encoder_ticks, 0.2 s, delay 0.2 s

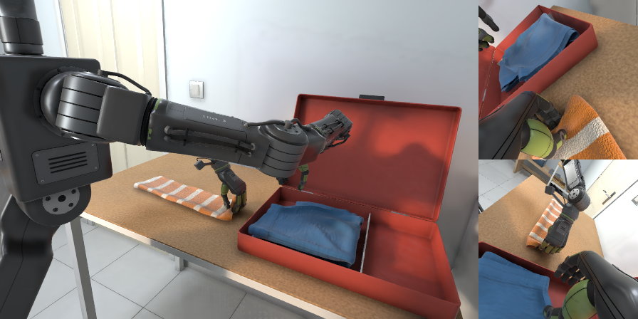R joints 71 45 -64 52 109 -88 -84, 550 -329 162, -1 0 -100, 3 100 0, 48, tips 15 16 124, 21 78 125, 4 79 125, -13 79 122, -27 81 110. L joints 65 -3 -88 51 85 -49 -32, 507 -128 16, -1 9 -100, -17 98 10, 5, tips 16 -42 122, 21 -62 125, 4 -61 125, -13 -57 122, -28 -58 110. Torso joints 466. Base. Camera -167 -682 501, 75 58 -33, 62 -78 4
2859,2561,1321,2641,3286,1043,1089,48,15,16,124,21,78,125,4,79,125,-13,79,122,-27,81,110,2792,2018,1049,2629,3013,1490,1684,5,16,-42,122,21,-62,125,4,-61,125,-13,-57,122,-28,-58,110,466,0,0,2048

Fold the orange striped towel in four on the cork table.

2860,2561,1321,2640,3286,1043,1088,48,15,15,124,21,79,125,4,79,125,-13,79,122,-27,81,110,2793,2022,1049,2634,3012,1488,1686,0,18,-62,113,20,-45,119,4,-53,122,-13,-55,122,-28,-58,110,466,0,0,2048
